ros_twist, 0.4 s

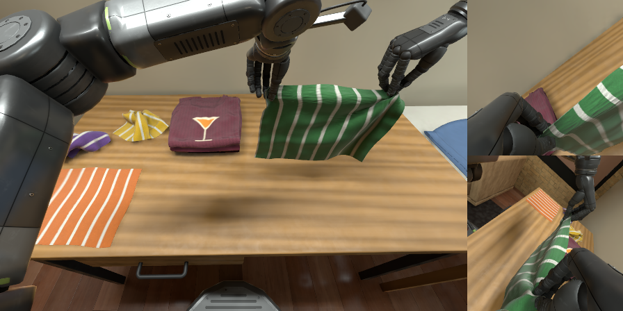R 517 -363 1142, 0 0 -100, -3 100 0, 0, tips 14 37 124, 21 49 125, 5 49 125, -13 47 122, -28 49 110. L 516 -90 1131, 1 -4 -100, -100 2 -1, 0, tips 16 -42 125, 23 -51 126, 4 -49 125, -13 -47 121, -28 -49 110. Base. Head 0 46. Camera 122 -4 1374, 65 0 -76, 0 -100 0

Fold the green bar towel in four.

right_twist: {linear: {x: 0.004, y: 0.001, z: -0.013}, angular: {x: -0.01, y: 0.00, z: -0.04}}
right_gripper: {position: 0.000}
right_thumb: {thumb_x: 0.000, thumb_y: 0.000, thumb_z: 0.000}
right_index: {index_x: 0.000, index_y: 0.000, index_z: 0.000}
right_middle: {middle_x: 0.000, middle_y: 0.000, middle_z: 0.000}
right_ring: {ring_x: 0.000, ring_y: 0.000, ring_z: 0.000}
right_little: {little_x: 0.000, little_y: 0.000, little_z: 0.000}
left_twist: {linear: {x: 0.004, y: 0.001, z: 0.005}, angular: {x: 0.07, y: -0.01, z: 0.05}}
left_gripper: {position: 0.000}
left_thumb: {thumb_x: 0.000, thumb_y: 0.000, thumb_z: 0.000}
left_index: {index_x: 0.000, index_y: 0.000, index_z: 0.000}
left_middle: {middle_x: 0.000, middle_y: 0.000, middle_z: 0.000}
left_ring: {ring_x: 0.000, ring_y: 0.000, ring_z: 0.000}
left_little: {little_x: 0.000, little_y: 0.000, little_z: 0.000}
cmd_vel: {linear: {x: 0.000, y: 0.000}, angular: {z: 0.000}}
head: {pan: 0.00, tilt: 0.00}
